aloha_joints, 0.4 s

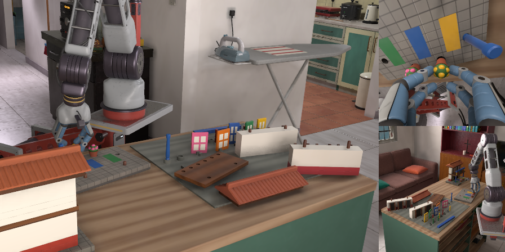R joints 73 26 121 -12 45 61, 367 -405 66, -20 14 -97, -57 -82 0, 25, tips 18 -21 146, 18 20 146, -18 17 145, -18 -18 145. Torso joints 398. Base. Camera 1217 -1428 603, -39 86 -34, 90 43 5
[1.281, 0.448, 2.114, -0.218, 0.786, 1.071, 0.20, 0.018, -0.021, 0.146, 0.018, 0.020, 0.146, -0.018, 0.017, 0.145, -0.018, -0.018, 0.145, 0.398, 0.000, 0.000, 0.000]

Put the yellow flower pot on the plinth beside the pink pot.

[1.281, 0.470, 2.117, -0.223, 0.761, 1.079, 0.07, 0.018, -0.014, 0.145, 0.018, 0.012, 0.143, -0.018, 0.013, 0.145, -0.018, -0.014, 0.145, 0.398, 0.000, 0.000, 0.000]
